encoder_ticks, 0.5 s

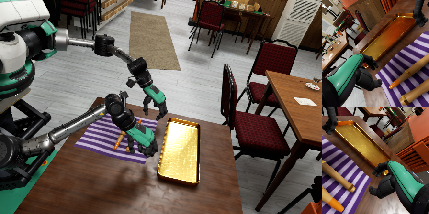R joints 77 27 -40 84 40 -85 22, 692 -149 853, -1 -1 -100, 98 18 -1, 39, tips 14 20 124, 24 73 125, 6 74 125, -9 40 66, -22 39 60. L joints 101 30 -77 82 58 -72 45, 686 82 852, -1 0 -100, -99 14 1, 38, tips 15 -20 124, 24 -74 125, 7 -73 125, -10 -40 66, -22 -39 60. Torso joints 122. Base. Camera 770 -746 1464, -5 83 -56, 97 18 17
2927,2354,1596,3002,2508,1083,2304,39,14,20,124,24,73,125,6,74,125,-9,40,66,-22,39,60,3199,2395,1167,2987,2712,1226,2560,38,15,-20,124,24,-74,125,7,-73,125,-10,-40,66,-22,-39,60,122,0,0,2048

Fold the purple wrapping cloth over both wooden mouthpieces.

2940,2326,1584,2979,2493,1085,2312,39,15,20,124,24,73,125,6,73,125,-9,40,66,-21,39,60,3194,2413,1178,2971,2731,1243,2508,38,15,-21,124,24,-74,125,6,-73,125,-10,-40,66,-21,-39,60,122,0,0,2048
